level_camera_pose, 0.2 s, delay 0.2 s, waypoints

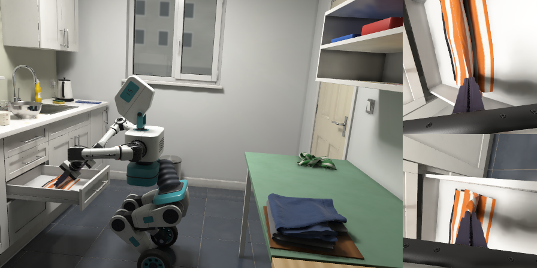R -865 803 2203, -67 74 4, 74 67 -5, 3. L -881 804 1961, -67 75 5, 74 67 -5, 2. Base. Camera 1353, 1 20 98, 100 -7 0
R284701801433574504574567495003 L280701740433575505574567495002 B500500500

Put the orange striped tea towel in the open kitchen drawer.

R287708801438578504578562495005 L283708740438578504578562494003 B500500501
